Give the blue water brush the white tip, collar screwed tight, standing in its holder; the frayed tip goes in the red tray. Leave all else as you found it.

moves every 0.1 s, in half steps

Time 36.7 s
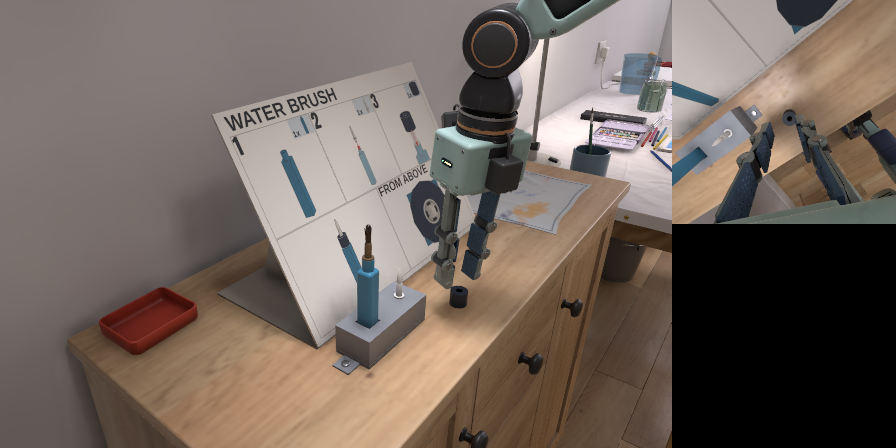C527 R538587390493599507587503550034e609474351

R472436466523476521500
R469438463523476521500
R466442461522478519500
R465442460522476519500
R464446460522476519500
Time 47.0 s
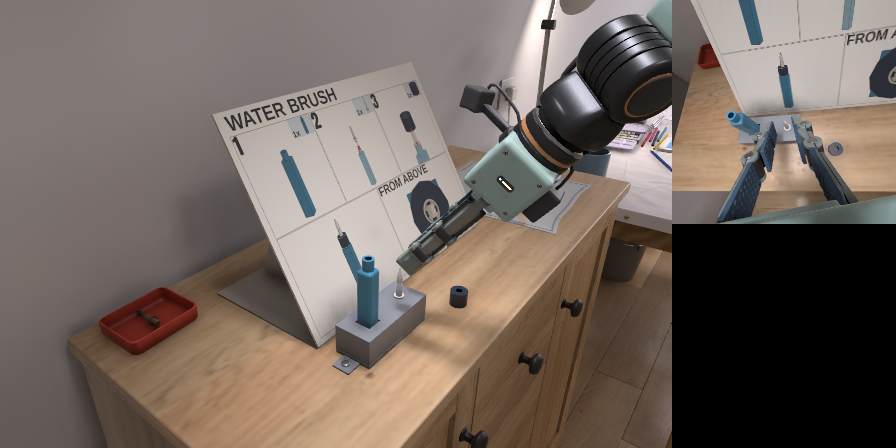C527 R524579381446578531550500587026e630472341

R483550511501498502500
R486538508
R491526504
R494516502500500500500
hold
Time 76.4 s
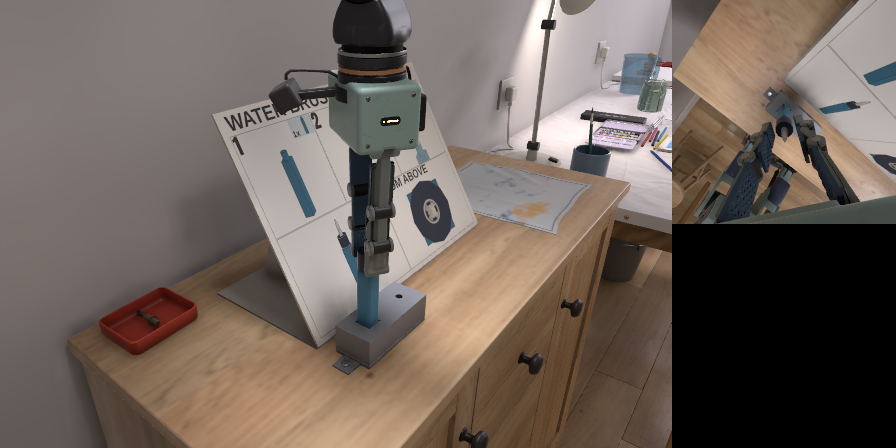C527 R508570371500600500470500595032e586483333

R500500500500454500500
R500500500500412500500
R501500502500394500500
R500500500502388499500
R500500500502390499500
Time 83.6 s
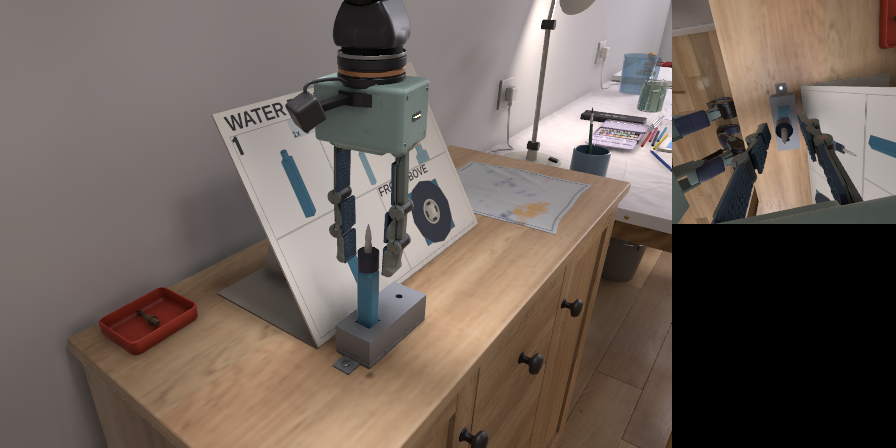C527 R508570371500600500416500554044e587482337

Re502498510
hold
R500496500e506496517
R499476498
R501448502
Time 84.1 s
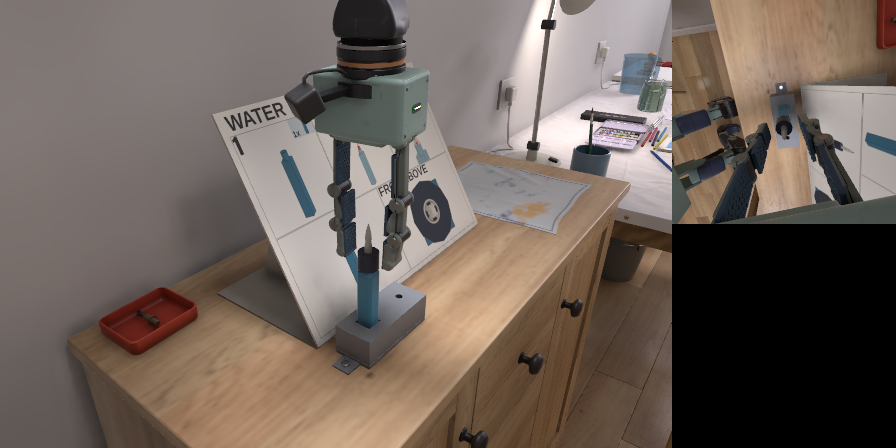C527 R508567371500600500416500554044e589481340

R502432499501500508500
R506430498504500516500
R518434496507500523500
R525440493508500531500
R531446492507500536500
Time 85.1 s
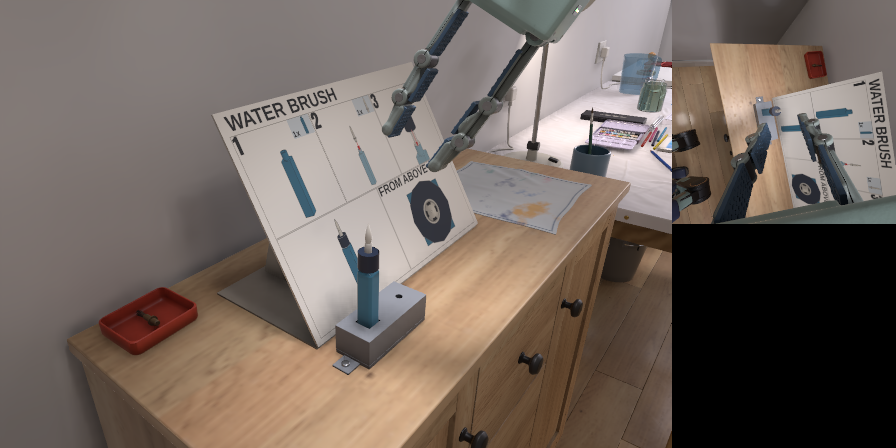C527 R522537368450586511429451551044e642473351

R519476493504500516500
R506490498
R498500501
R500500500500500500500
hold
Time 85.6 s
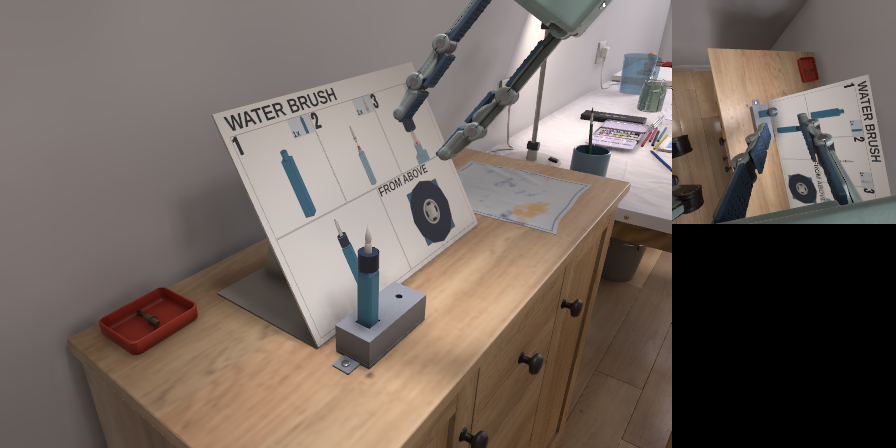C527 R524534367445583513431447550044e650475353

hold
hold
hold
hold
hold
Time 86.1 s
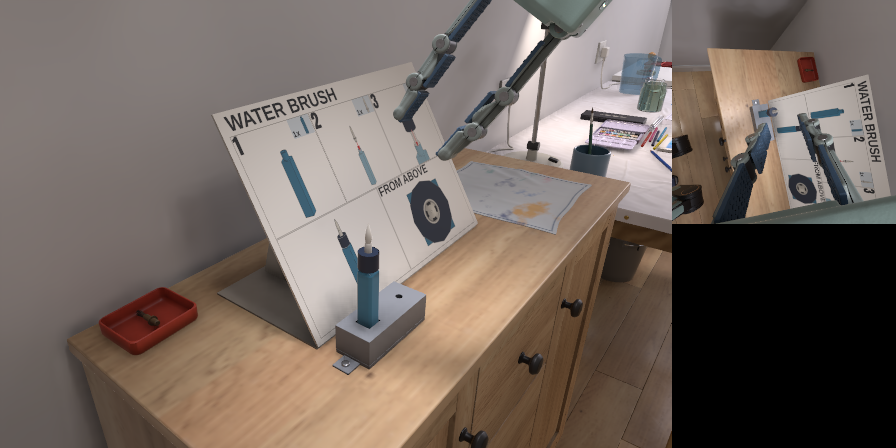C527 R524534367446583513431447550044e650475353

hold
hold
hold
hold
hold
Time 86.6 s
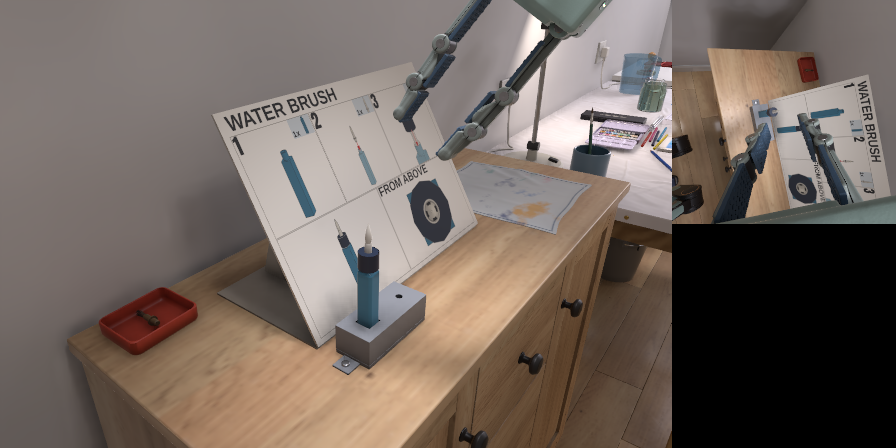C527 R524534367446583513431447550044e650475353

done
